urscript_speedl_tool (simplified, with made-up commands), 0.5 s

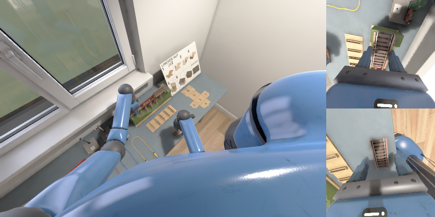R 118 868 311, 0 100 0, 64 0 -77, 74. L -203 766 415, 0 100 0, -70 0 71, 47. Base. Camera 919, 0 87 49, 100 0 0

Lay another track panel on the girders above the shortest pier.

right: speedl(in_tool([0.000, 0.000, 0.000, 0.00, 0.00, 0.00]), a=5)
right: rq_move(53)
left: speedl(in_tool([-0.071, 0.020, 0.025, 0.00, 0.00, 0.00]), a=5)
left: rq_move(154)
set_base([0.000, 0.000, 0.000])
